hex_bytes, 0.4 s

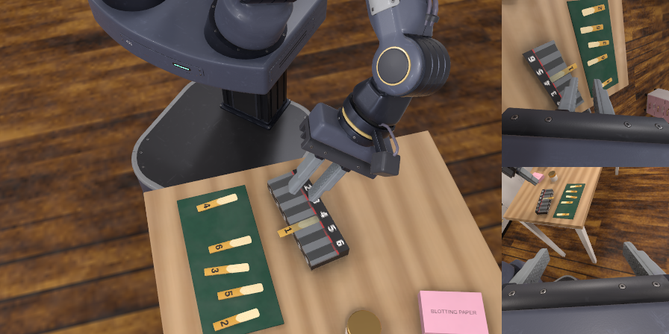R -397 508 650, 48 63 -61, -84 14 -52, 110. L 46 658 399, -52 83 -21, -86 -50 12, 22. Camera 781, -4 83 55, 100 5 0

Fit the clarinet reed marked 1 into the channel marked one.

8008008008008008000007F780E99D8637A7E74CDE
